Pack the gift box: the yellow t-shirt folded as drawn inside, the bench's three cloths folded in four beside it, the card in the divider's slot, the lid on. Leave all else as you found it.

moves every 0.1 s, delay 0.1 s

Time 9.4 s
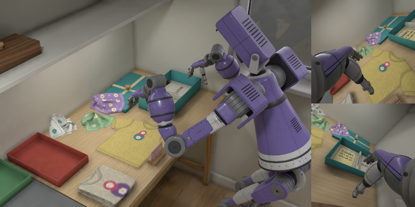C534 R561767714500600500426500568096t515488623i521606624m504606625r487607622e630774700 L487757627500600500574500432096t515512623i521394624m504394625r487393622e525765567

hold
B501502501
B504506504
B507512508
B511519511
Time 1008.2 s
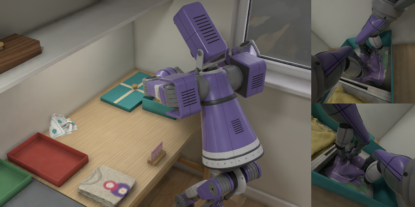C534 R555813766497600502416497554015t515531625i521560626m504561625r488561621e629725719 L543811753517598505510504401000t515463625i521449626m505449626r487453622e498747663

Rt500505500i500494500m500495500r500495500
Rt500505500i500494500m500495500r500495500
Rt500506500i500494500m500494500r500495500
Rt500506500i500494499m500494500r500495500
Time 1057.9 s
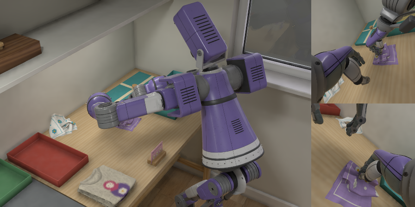C534 R456814685497600501409497541000t514536625i521549625m504550625r488547622e553752688 L439793657506600504514504401046t515484624i521423625m504423626r487422621e454722563

R500505500e499499499
R500503500
hold
hold
hold
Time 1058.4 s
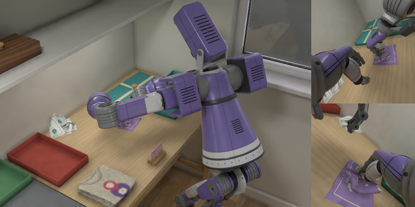C534 R456816684496600501409496541000t514536625i521549625m504550625r488547622e553752688 L439793657506600504514504401046t515484624i521423625m504423626r487422621e454722563

Rt505532486i499485493m501494496r500503501
Rt503511495i500502499m500508499r499511501
Rt502487499i501522501m500520500r498527501
R501502500t502477500i502525501m500523501r499529500
Rt501473500i501523499m500521500r501520499
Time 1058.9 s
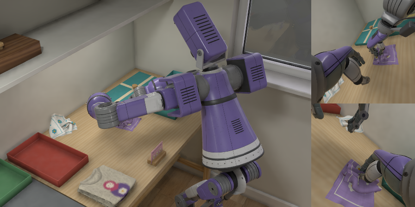C534 R456816684497600501409496541013t515534624i521561626m504563625r486565623e553752688 L439793657506600504514504401046t515484624i521423625m504423626r487422621e454722563

Rt500481500i500513499m500514500r502509499
Rt500487499m500506500
Ri500502500
Rm500499500
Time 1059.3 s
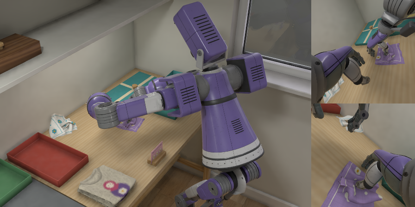C534 R456816684497600501409496541055t515510624i521579625m504580625r488579622e553752688 L439793657506600504514504401046t515484624i521423625m504423626r487422621e454722563

Rt500499500
Rt499501501
Rt499502501
Rt499503501
Rt499503500
R500501500t500504500
R501501500t500504500
Rt500504500
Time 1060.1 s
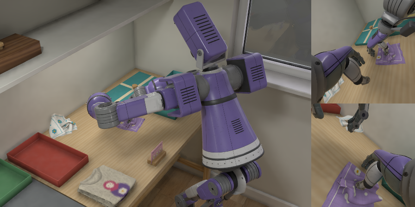C534 R456816684497600501409497541053t515511624i521579625m504580625r488579622e553752688 L439793657506600504514504401046t515484624i521423625m504423626r487422621e454722563

Rt500504500
R500501500t500504500
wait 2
R500501500
hold
R501501499
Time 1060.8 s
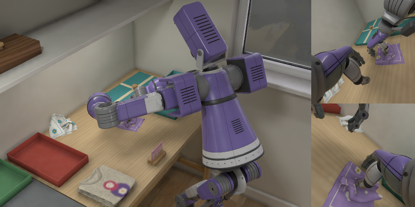C534 R457816684497600501409497541050t515515624i521579625m504580625r488579622e553752688 L439793657506600504514504401046t515484624i521423625m504423626r487422621e454722563

hold
hold
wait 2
R500499500
R499496500t501500500
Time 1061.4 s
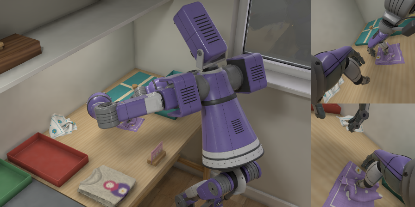C534 R457816684497600501409497541049t514516624i521579625m504580625r488579622e553752688 L439793657506600504514504401046t515484624i521423625m504423626r487422621e454722563

R499493501
R498492500t500499500
R498492501500500499500
R496492500499500498500t500499500
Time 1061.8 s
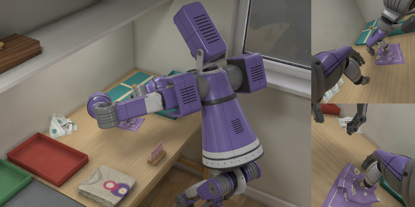C534 R456813684497600501409497541049t515516624i521579625m504580625r488579622e553752689 L439793657506600504514504401046t515484624i521423625m504423626r487422621e454722563

R495493502499500497500t500499500
R494494503499500497500
R494495503499500498500
R495497502
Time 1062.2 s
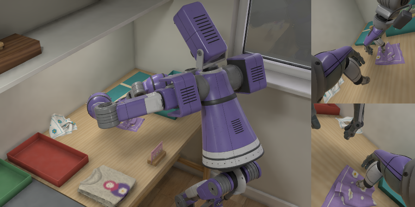C534 R455811685500600500409500541049t515515624i521579625m504580625r488579622e551749687 L439793657506600504514504401046t515484624i521423625m504423626r487422621e454722563

hold
hold
hold
R501501500500501500500t500502500i500499500r500498500
R503502500500502500500t500507500i500496500m500498500
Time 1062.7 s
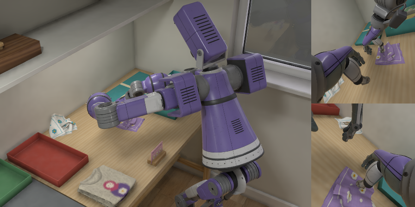C534 R454810685501600499409501541050t515515624i521579625m504580625r488579622e549748686 L439793657506600504514504401046t515484624i521423625m504423626r487422621e454722563

R504504500500503500500t500502500i500499500m500499500
R505506500500503500500t500507500i500496500m500497500
R505506499500503500500t500498500i500500501m500499500
R506506499500504500500i499500500
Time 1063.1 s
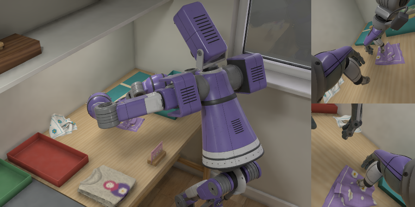C534 R455812685501600499410501544043t515519624i521577625m504578625r488578622e550749687 L439793657506600504514504401046t515484624i521423625m504423626r487422621e454722563

R506506499i500501500
R506506498
R505506498
R503506499
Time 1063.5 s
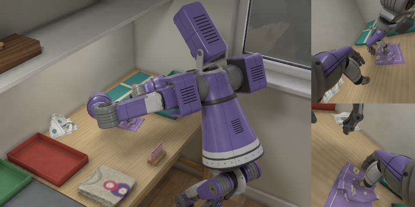C534 R457814685501600499412501547045t515517624i521577626m504577625r488578622e552751688 L439793657506600504514504401046t515484624i521423625m504423626r487422621e454722563

R501505499
R500504500
R500502500
hold
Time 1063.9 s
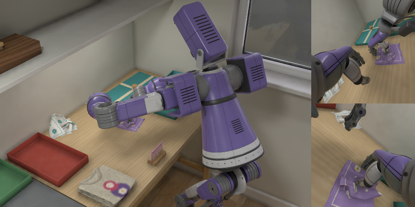C534 R458816684501600499412501547045t515517624i521577626m504577625r488578622e553752687 L439793657506600504514504401046t515484624i521423625m504423626r487422621e454722563

hold
R501500499t500505500i500495500m500495500r500495500
R502500499
R503501499t500505500i500494500m500495500r500494500
R503501499t500504500i500494500m500495500r500494500
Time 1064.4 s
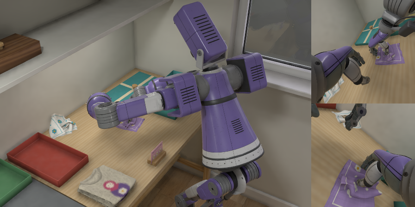C534 R459816684501600499412501547040t515519624i521574626m504575625r488575622e553753688 L439793657506600504514504401046t515484624i521423625m504423626r487422621e454722563

R503500499t500504500i500494500m500495500r500494500e501498504
R502500499t500504500i500494500m500495500r500494500
R502500499t500504500i500494500m500495500r500494500
R502501499t500504500i500494500m500495500r500494500
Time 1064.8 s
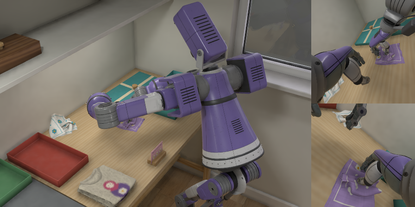C534 R460816684501600499412501547028t515524624i521567626m504568625r488568622e554752689 L439793657506600504514503401046t515484624i521423625m504423626r487422621e454722563

R503501499t500505500i500494500m500495500r500494500
R503501498t500505500i500494500m500495500r500494500
R503501498t500505500i500493499m500495500r500494500
R503501499t500505500i500492499m500495500r500494500
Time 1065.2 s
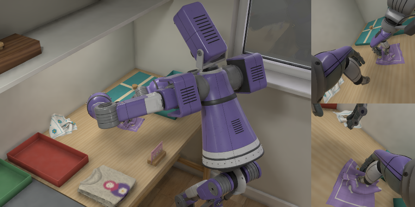C534 R461816683501600499412501547018t515528625i521560626m504562625r488560622e555753690 L439793657506600504514504401046t515484624i521423625m504423626r487422621e454722563

R503501499t500505500i500493499m500495500r500494499
R503501499t499506500i500495500m500495500r500494499
R502501499t499506500i500495500m500495500r500494500
R502501499t500507500i500494499m500495500r500495500
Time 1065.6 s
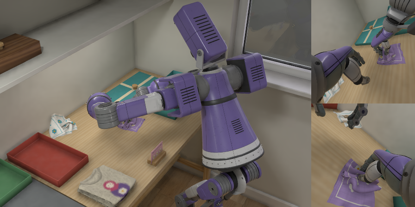C534 R462816683501600499412501547005t515534625i521553626m504555625r488552622e555753691 L439793657506600504514504401046t515484624i521423625m504423626r487422621e454722563

R502501499t500508499m500495500
Rt500505499i499497499m500494500
Rt501511497i499494498m500498499
Rt502524491i498487495m500494496
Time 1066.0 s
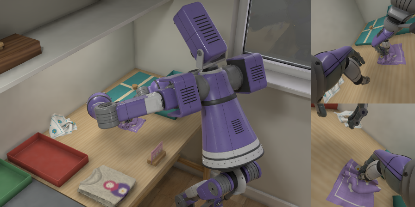C534 R462816682501600499412501547001t515535626i522551626m504551627r488548622e556753691 L439793657506600504514504401046t515484624i521423625m504423626r487422621e454722563

Rt504536484i498480491m500491494
R500502500500500500500t505539482i497478490m501489494
Rt505538482
hold
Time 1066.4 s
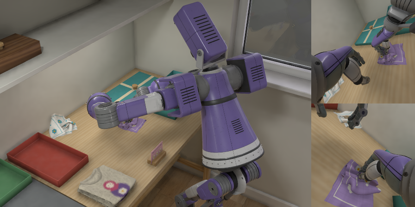C534 R462816682500600499412501547000t515537626i521551626m504552626r488547622e556753691 L439793657506600504514504401046t515484624i521423625m504423626r487422621e454722563

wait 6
R501500499
R501497499
R501493500
R500489500501500501500
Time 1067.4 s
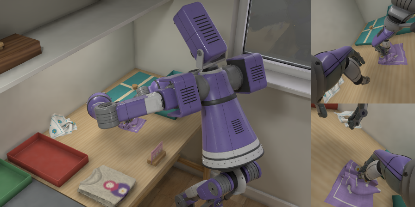C534 R463815682501600499412501547000t515537626i522550626m506552626r488547622e556753691 L439793657506600504514504401046t515484624i521423625m504423626r487422621e454722563

R500487499
R501488499
R501488500500500501500
R501488500
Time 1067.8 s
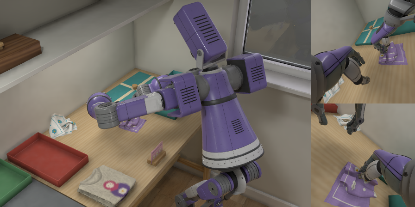C534 R463811682500600500412500547000t515537626i522550626m506552626r488547622e557751693 L439793657506600504514504401046t515484624i521423625m504423626r487422621e454722563

R501490500
R500494499
hold
R500499500
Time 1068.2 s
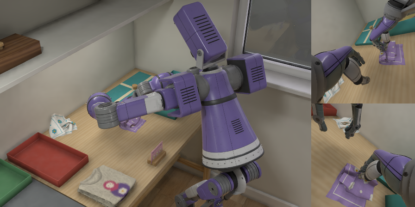C534 R463806682499600500412499547000t515537626i522550626m506552626r488547622e557750695 L439793657506600504514504401046t515484624i521423625m504423626r487422621e454722563

hold
hold
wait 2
R501495499501500501500e500495503 L501499499500501500500
R503489498 L503498498
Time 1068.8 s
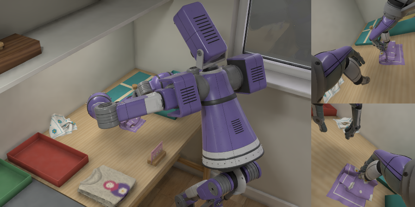C534 R463806682499600500412499547000t515537626i522550626m506552626r488547622e557750695 L439793657506600504514504401046t515484624i521423625m504423626r487422621e454722563

R505480497 L504497497500501500500
R506476497500501500500 L505497497500502500500
R507473497 L506495497
R507473497500501501500 L506495496500502500500
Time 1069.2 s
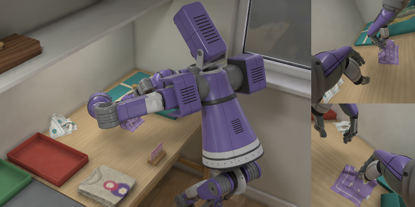C534 R465800681498600501412497547000t515537626i522550626m506552626r488547622e558747697 L440792656506600504513504401046t515484624i521423625m504423626r487422621e455721562

R508472497500501501500 L506494496500502500500
R508473497e502486508 L506493496500502500500
R508473498501501500500e502484508 L506492496500502500500
R508474499e503485508 L506492496500502500500
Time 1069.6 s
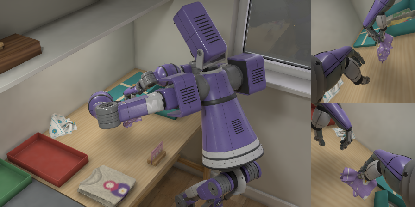C534 R468788680496600501413496549000t515537626i522550626m506552626r488547622e560742701 L443790654506600504509504401046t515484624i521423625m504423626r487422621e456719559

R509474500e503481509 L506491496500502500500
R509474501500501501500e503476510 L506491497500502500500
R507480500e503481508 L505492498500502500500
R505487500 L503494498
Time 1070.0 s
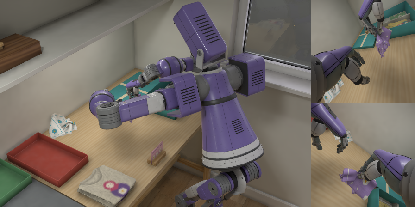C534 R471778680496600502413495549000t515537626i522550626m506552626r488547622e561734705 L445786653506600504507504400046t515484624i521423625m504423626r487422621e457718557

R503493500
R501497500
hold
hold
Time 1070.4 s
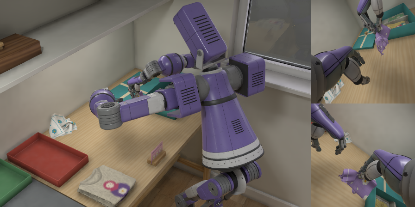C534 R473773680495600502414495550000t515537626i522550626m506552626r488547622e562732706 L446784652506600504505504400046t515484624i521423625m504423626r487422621e457718556

hold
hold
hold
hold
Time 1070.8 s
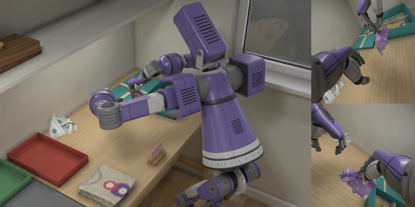C534 R473773680495600502414495550000t515537626i522550626m506552626r488547622e562732706 L446784652506600504505504400046t515484624i521423625m504423626r487422621e457718556

hold
hold
hold
hold
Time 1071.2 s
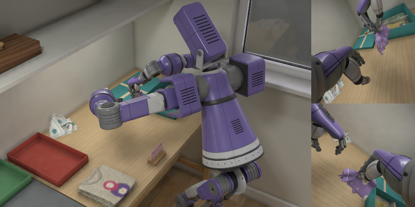C534 R473773680495600502414495550000t515537626i522550626m506552626r488547622e562732706 L446784652506600504505504400046t515484624i521423625m504423626r487422621e457718556

R504496505500502499500 L506499503
R508491510500503499500 L512499507
R512487515499505499500 L519498512500499500500
R515485519499506498500 L523498515500498500500
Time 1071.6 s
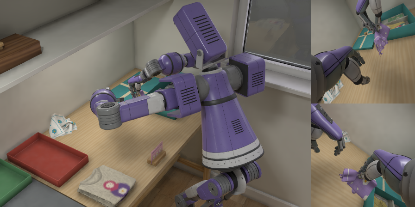C534 R475772681496600502415495552000t515537626i522550626m506552626r488547622e563731707 L448784654506600504505504400046t515484624i521423625m504423626r487422621e457718557

R517484521499507498500 L526498516500497500500
R518485523499508498500 L527498517
R519488524498509498500e516490510 L528499518500498500500
R519490524498509498500 L527499519501497500500
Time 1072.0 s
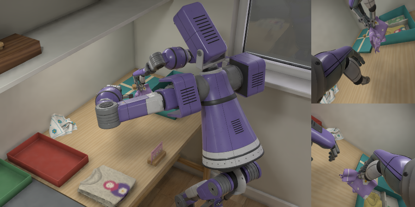C534 R482765690498600501420498560000t515537626i522550626m506552626r488547622e568728711 L459783660506600504509504400046t515484624i521423625m504423626r487422621e455720561

R520492524498510498500 L528500519502496500500
R520495524498510497500 L527501519502496500500
R519494525498510497500 L527500519502497500500e493510524
R519495525498510498500 L527500519502497500500e493509526
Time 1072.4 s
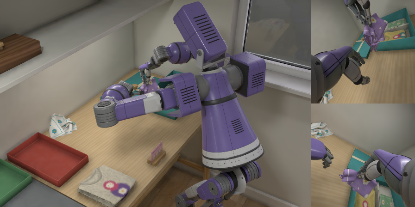C534 R490762700501600498429502571000t515537626i522550626m506552626r488547622e575725715 L470783668506600506514506401046t515484624i521423625m504423626r487422621e452724569

R520496525497511498500 L527501520502496500500
R520497525497511498500 L527502520502496500500
R518497523498510498500 L524502519502497500500
R516498521498508498500 L522502517502497500500
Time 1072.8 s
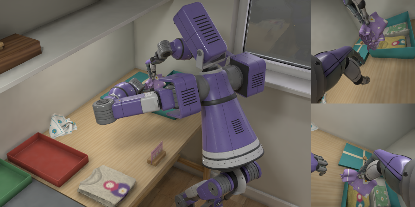C534 R498760710503600494441507580000t515537626i522550626m506552626r488547622e582725718 L481784677505599509519508402046t515484624i521423625m504423626r487422621e449729581

R513499516499507498500e509495503 L517501514
R510500512499505499500 L512501510501498501500
L506501505
R502500502 L503501501
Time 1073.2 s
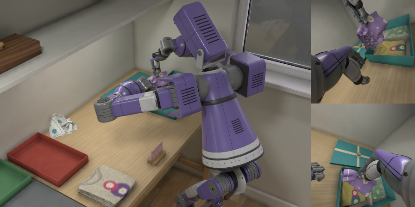C534 R504759717505599491450510586000t514537626i522550626m506552626r488547622e586724719 L488784683504599512522510403046t515484624i521423625m504423626r487422621e449734590

hold
hold
L500500500
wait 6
R505500506501499500500 L502498504
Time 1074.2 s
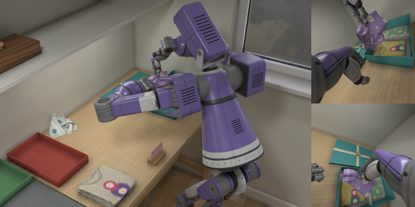C534 R504759718505599491450510586000t514537626i522550626m506552626r488547622e587724719 L489784683504599512523511403046t515484624i521423625m504423626r487422621e449734591

R512500513501496500500 L505495508500501500500
R519500521501494501500 L509493513499502500500
R524500524502493502500 L510492516
R528500526502492502500 L512492519499501500500
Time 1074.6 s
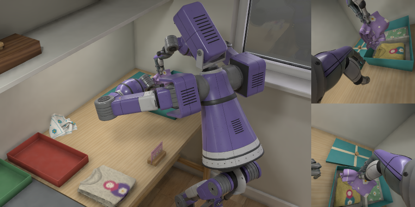C534 R510759724504600493445508583000t514537626i522550626m506552626r488547622e593724721 L491782687504599511521510403046t515484624i521423625m504423626r487422621e449735595

R530500526502491502500 L513492521499501499500
R531500526502491502500e542500501 L514493522499502499500e503499530
R532500526503491502500e543499499 L514494523499502500500
R532500524502490502500 L515496523
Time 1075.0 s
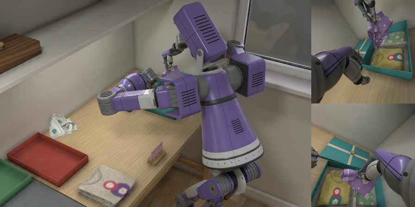C534 R522759735502600497435504576000t514537626i522550626m506552626r488547622e609726722 L497779695505599509519508402046t515484624i521423625m504423626r487422621e450736607

R533500524502490502500 L516497524499502500500
R533501523502491502500 L516498525499503500500
R535501523502492501500 L517499525500504500500
R538504523501492501500 L519501526500504500500
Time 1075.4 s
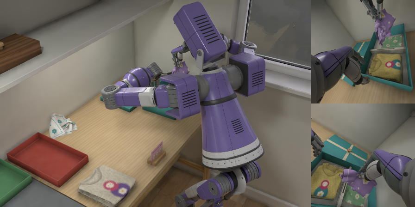C534 R536760745500600500425499566000t514537626i522550626m506552626r488547622e626726720 L503778706505600508516507401046t515484624i521423625m504423626r487422621e453736620

R540506522500492501500 L522501526500505500500
R539508519500492502500 L524502526499505500500e515500530
R535509516501492501500 L524502525499505500500e516499529
R528513509501494501500 L524503524500505500500e516501526
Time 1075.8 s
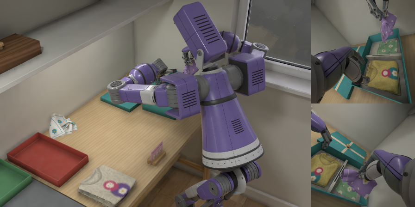C534 R552762753498600501417497556000t514537626i522550626m506552626r488547622e641727715 L513779717506600506509505401046t515484624i521423625m504423626r487422621e459737632

R520517503501495501500 L522505522501506500500e516502522
R514525499 L519507519500506500500
R510530498 L517508517500506500500
R506528498 L513508512500504499500
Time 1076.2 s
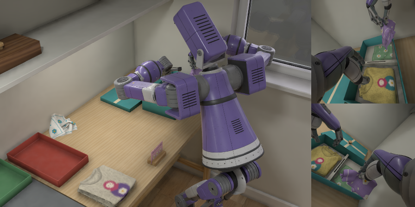C534 R560771755497600502414496551000t514537625i522550626m506552626r488547622e649728710 L521781725506600505500505400046t515484624i521423625m504423626r487422621e466738642

R503521499 L509505508501503500500
R502512499500499500500 L505503504501502500500
R501504500
hold
